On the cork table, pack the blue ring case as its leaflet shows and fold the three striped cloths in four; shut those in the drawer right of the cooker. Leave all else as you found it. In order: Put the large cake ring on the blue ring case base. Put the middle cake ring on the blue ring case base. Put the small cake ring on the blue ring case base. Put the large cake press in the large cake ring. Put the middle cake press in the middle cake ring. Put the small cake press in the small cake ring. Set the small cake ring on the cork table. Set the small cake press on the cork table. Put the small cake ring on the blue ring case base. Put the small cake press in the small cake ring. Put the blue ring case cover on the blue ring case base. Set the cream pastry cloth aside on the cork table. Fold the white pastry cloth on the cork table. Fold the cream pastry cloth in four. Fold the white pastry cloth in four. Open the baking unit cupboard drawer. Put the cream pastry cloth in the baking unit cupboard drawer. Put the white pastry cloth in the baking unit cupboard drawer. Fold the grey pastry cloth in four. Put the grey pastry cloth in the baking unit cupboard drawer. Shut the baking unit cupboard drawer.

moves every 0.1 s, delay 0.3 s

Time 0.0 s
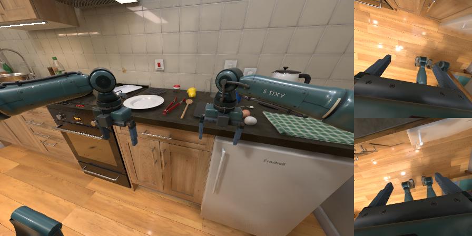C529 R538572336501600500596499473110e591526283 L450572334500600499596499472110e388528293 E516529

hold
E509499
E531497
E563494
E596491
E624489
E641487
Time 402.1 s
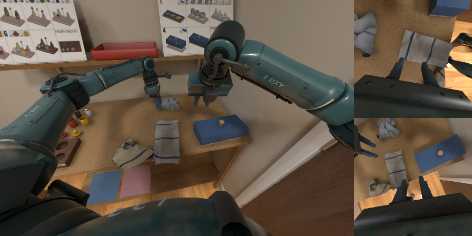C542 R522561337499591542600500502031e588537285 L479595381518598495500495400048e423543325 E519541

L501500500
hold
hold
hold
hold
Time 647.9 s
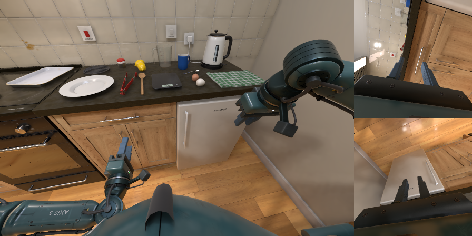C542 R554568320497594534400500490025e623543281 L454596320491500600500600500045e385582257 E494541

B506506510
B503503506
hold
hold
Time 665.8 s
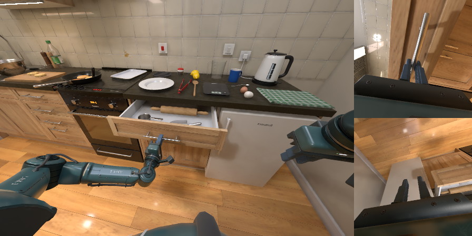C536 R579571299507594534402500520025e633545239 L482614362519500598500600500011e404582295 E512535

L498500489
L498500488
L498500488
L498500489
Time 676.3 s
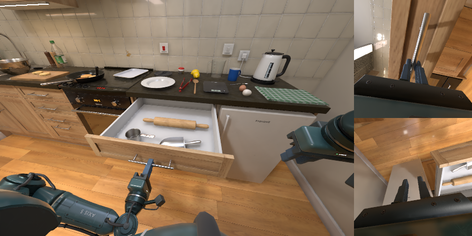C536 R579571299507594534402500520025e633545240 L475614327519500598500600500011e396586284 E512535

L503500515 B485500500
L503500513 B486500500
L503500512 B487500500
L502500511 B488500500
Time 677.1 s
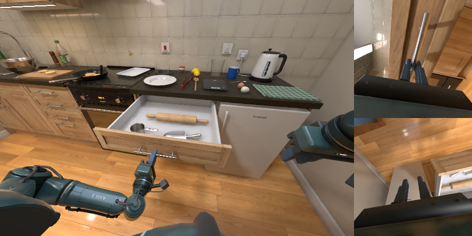C536 R579571299507594534402500520025e633545240 L477614339519500598500600500011e398584288 E512535

hold
hold
L500500500
L500500498
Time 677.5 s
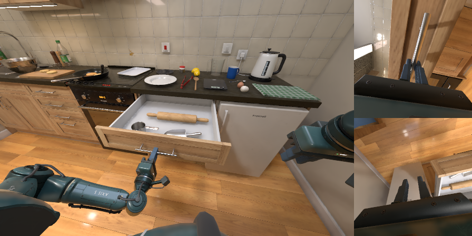C536 R579571299507594534402500520025e633545240 L478614341519500598500600500011e398584289 E512535

L499500495
L499500493
L499500492
L499500494
hold
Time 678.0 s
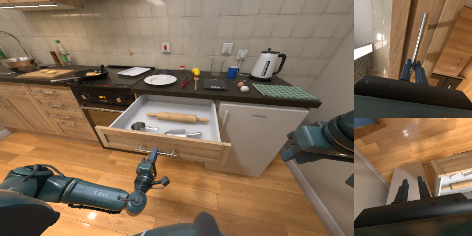C536 R579571299507594534402500520025e633545239 L478614340519500598500600500011e398584288 E512535

hold
hold
L500500498
L499500496
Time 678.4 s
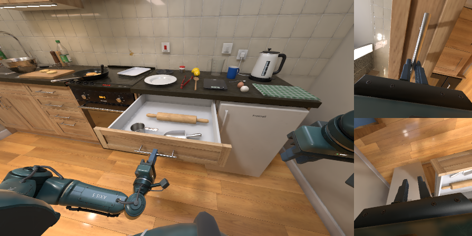C536 R579571299507594534402500520025e633545239 L477614338519500598500600500011e398584288 E512535

L499500493
L499500492
L499500492
hold
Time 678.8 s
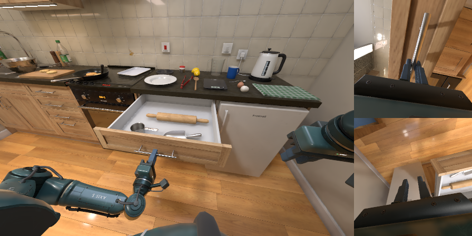C536 R579571299507594534402500520025e633545239 L477614338519500598500600500011e398584287 E512535

hold
L500500498
hold
hold
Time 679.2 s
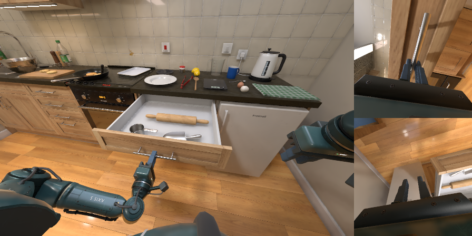C536 R579571299507594534402500520025e633545240 L477614336519500598500600500011e397585287 E512535

L499500496
L499500493
L498500491
L498500488
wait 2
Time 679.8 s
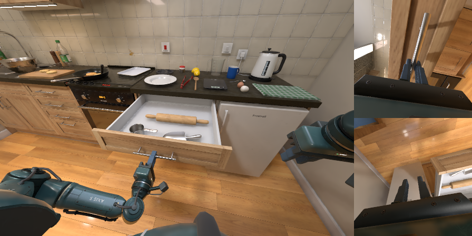C536 R579571299507594534402500520025e633545239 L477614335519500598500600500011e397585286 E512535

hold
L499500493
L500500497500500500507
L500500499
L500500501500500500510
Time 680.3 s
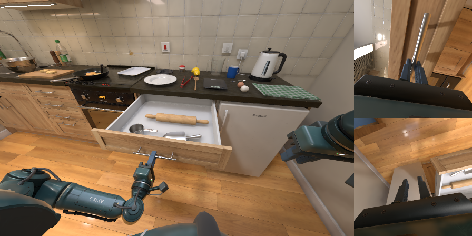C536 R579571299507594533402500520025e633545239 L477613335519500598500600500011e397585286 E512535

L500500501500500500506
L500500501500500500506
hold
hold
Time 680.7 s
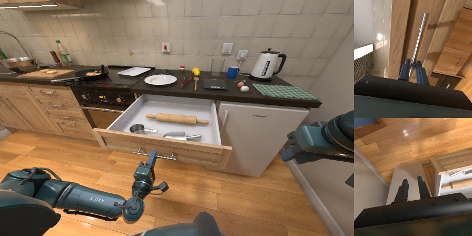C536 R579571299507594534402500520025e633545240 L477614336519500598500600500020e397585286 E512535

hold
L500500500500500500508
L499500498
L499500496
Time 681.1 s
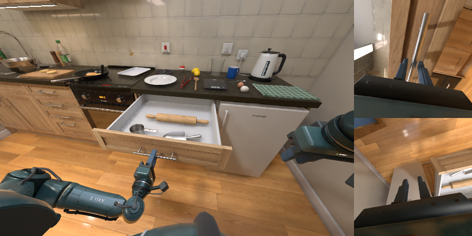C536 R579571299507594534402500520025e633545240 L477614336519500598500600500026e397585287 E512535

L498500492
L498500488
L498500485e499501498
L497500484
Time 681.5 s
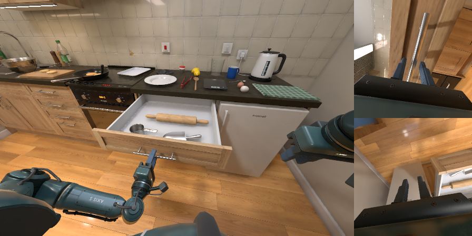C536 R579571299507594534402500520025e633545240 L477614335519500598500600500034e397585286 E512535

L497500484
L497501484
L498501490
L499500496
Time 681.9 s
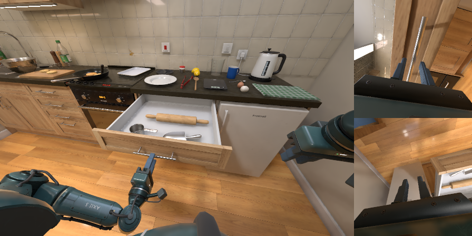C536 R579571299507594534402500520025e633545240 L476613329519500598500600500034e396585285 E512535

hold
hold
B499500500
B491500500
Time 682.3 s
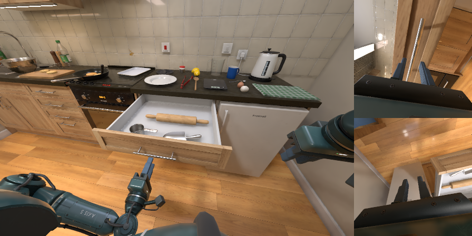C536 R579571299507594534402500520025e633545240 L475614325519500598500600500034e395586283 E512535

B477500500
B462500500
B450500500
B444500500
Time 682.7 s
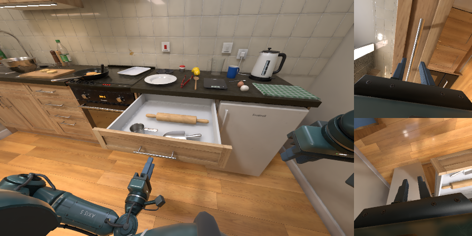C536 R579571299507594533402500520025e633545239 L475614325519500598500600500034e395586282 E512536

B443500499
B447500499
L500500501 B456500500
B470500500
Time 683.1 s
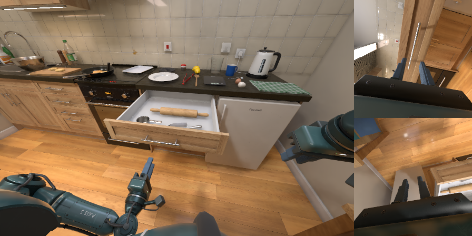C536 R579571299507594534402500520025e633545240 L475614325519500598500600500034e395586283 E512535

B486500500
hold
hold
hold
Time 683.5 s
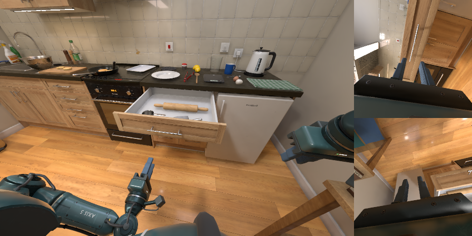C536 R579570299507594534402500520025e634545241 L475613325519500598500600500034e396586284 E512535

hold
hold
hold
R499500500
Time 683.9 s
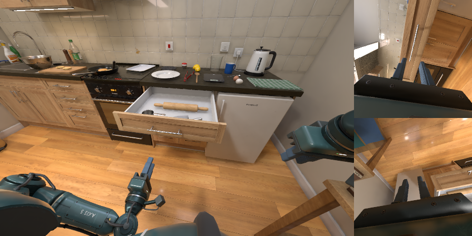C536 R579571299507594534402500520025e633545240 L475614325519500598500600500034e395586283 E512535

R497501501500499501500
R492503502500497503500
R487505503500495505500
R483507504500494506500
R478508505500493508500e499503504
R473509505500492510500e499502504
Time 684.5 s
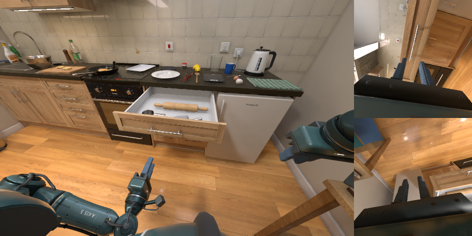C536 R577571300503594534402497517025e633546240 L475614325519500598500600500034e395586283 E512535

R469508505500491512500e499501504
R465509505501490514500e498505505
R461508504501489516500e498506505
R458506503501489518500e497508506
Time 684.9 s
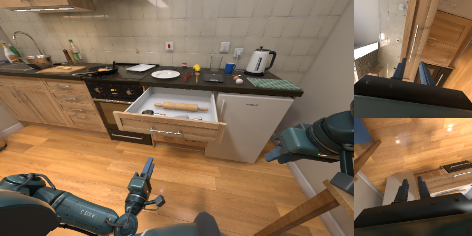C536 R567575302488593533401485507025e633547242 L475614325519500598500600500034e395586283 E512535

R456503502501489520500e497507506
R454502502502490521500e496509507
R453499502503491522500e497509507
R453495501503492524500e496510507
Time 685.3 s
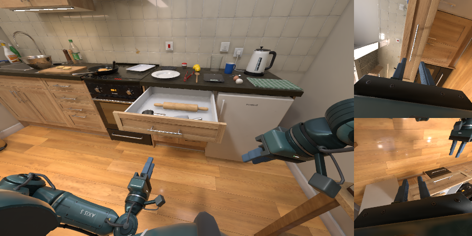C536 R552578303464588531407465493025e632549245 L475613325519500598500600500034e395586283 E512535

R454492501502493526500e496512507
R457488502503495527500e495511507
R461485504503498527500e495512507
R466483506503501527500e494513507
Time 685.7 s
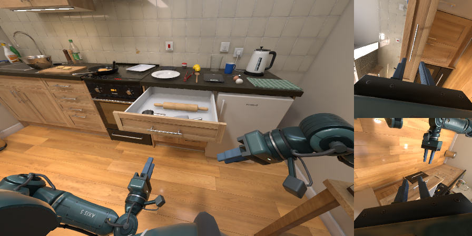C536 R530577304431567526428434479025e629554249 L475613325519500598500600500034e395586283 E512535

R471482509503503527500e493515507
R477482512503506527500e494514506
R483483515502509526500e493515506
R490486518501512525500e492515506
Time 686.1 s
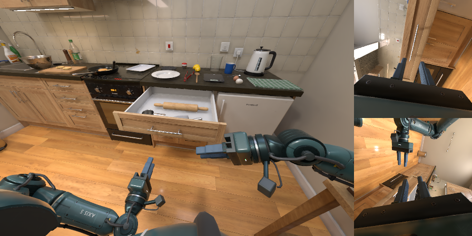C536 R513571306410534526459412474025e627560252 L475613325519500598500600500034e395586283 E512535

R497489520501515523500e492515505
R503494522500517521500e492515505
R508499523499519519500e493515504
R513505523498520517500e491515504
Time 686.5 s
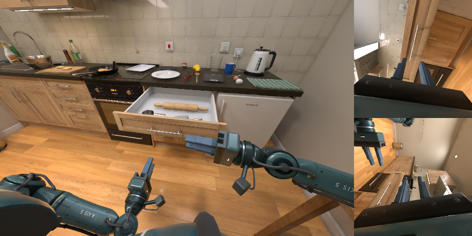C536 R507565311407503537487404475025e624564254 L475614325519500598500600500034e395586283 E512535

R518510522497522515500e491515503
R522516519496523512500e491515503
R524521516495523510500e492514503
R526524513495523507500e491514502
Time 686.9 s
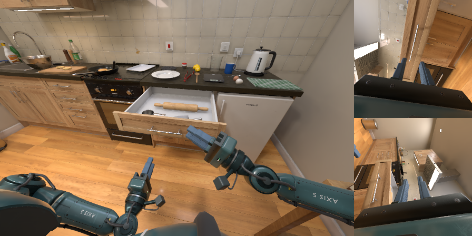C536 R510564321423479561508403477025e621571256 L475614325519500598500600500034e395586283 E512535

R527527510494523505500e491513501
R527529506493523503500e491513501
R526530502493522502500e491513501
R525530498493520500500e492512501
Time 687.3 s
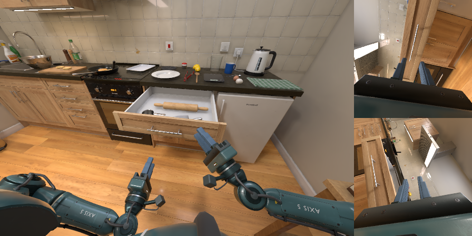C536 R520573328451474583515403479025e617577257 L475613325519500598500600500034e395586283 E512535

R525528495493519499500e493510500
R523527492493518498500e493510500
R521525491493516498500e493509500
R518523490494514498500e494508500
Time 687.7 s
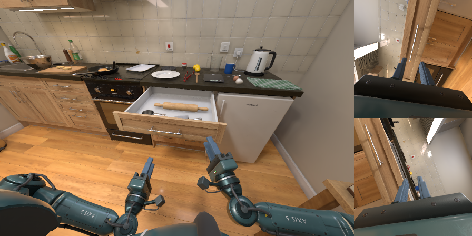C536 R531585329481482597512402485025e614582258 L475614325519500598500600500034e395586283 E512535

R516520490494512497500e494507499
R514517490495511497500e495506499
R512514491496509497500e496505500
R509511492496507498500e497504500
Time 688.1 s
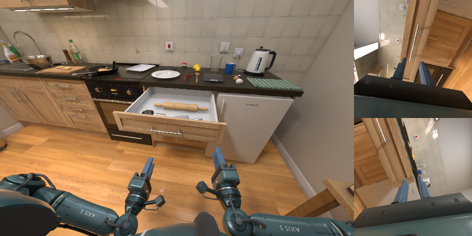C536 R540596325503492600506400492025e611586257 L475613325519500598500600500034e395586283 E512535

R507508494497505499500e498503500
R504505496498503499500
hold
hold
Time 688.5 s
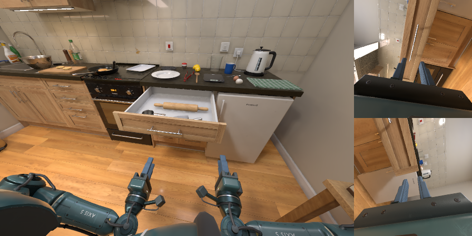C536 R545603321518499598501400499025e609588257 L475614325519500598500600500034e395586283 E512535

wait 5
B500500498
B499499494
B497497487
B495495480
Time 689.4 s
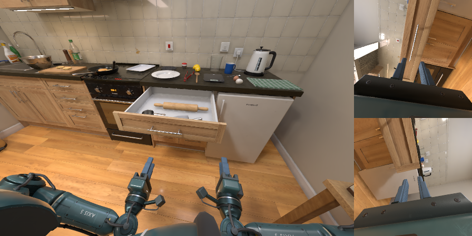C536 R546604320519500598500400500025e609588257 L475613325519500598500600500034e395586283 E512535

B493493473
B492492466
B490491460
B488490454
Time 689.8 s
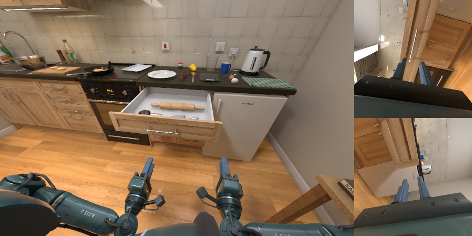C536 R546604320519500598500400500025e609588257 L475613325519500598500600500034e395586283 E512535

B487489448
B486488442
B484486438
B483485433
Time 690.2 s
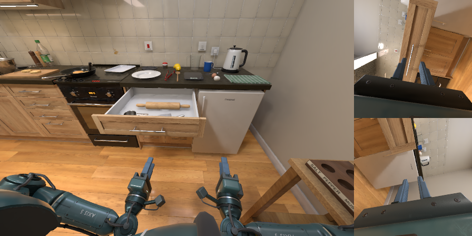C536 R546604320519500598500400500025e609588257 L475613325519500598500600500034e395586283 E512535

B482484429
B481484425
B479483422
B479483419
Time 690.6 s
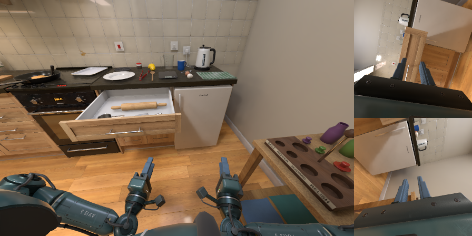C536 R546604320519500598500400500025e609588257 L475613325519500598500600500034e395586283 E512535

B478482417
B478482415
B478482415
B478482414
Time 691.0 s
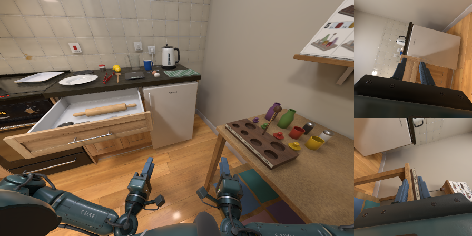C536 R546604320519500598500400500025e609588257 L475613325519500598500600500034e395586283 E512535

B478482414
B478482415
B478482417
B479482418
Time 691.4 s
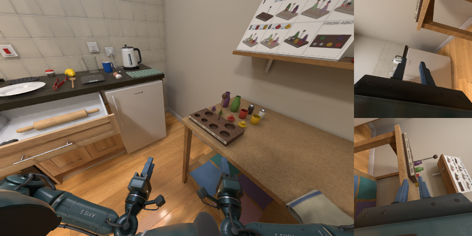C536 R546604320519500598500400500025e609588257 L475613325519500598500600500034e395586283 E512535

B480483421
B480484424
B481485428
B483485431
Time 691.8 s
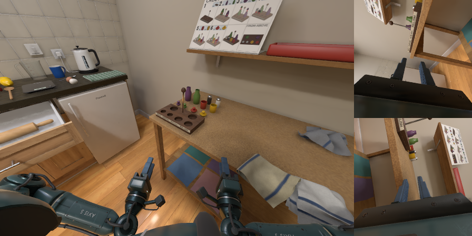C536 R546604320519500598500400500025e611588253 L475613325519500598500600500034e398586285 E512535

B484486436
B485487441
B486488446
B488489451
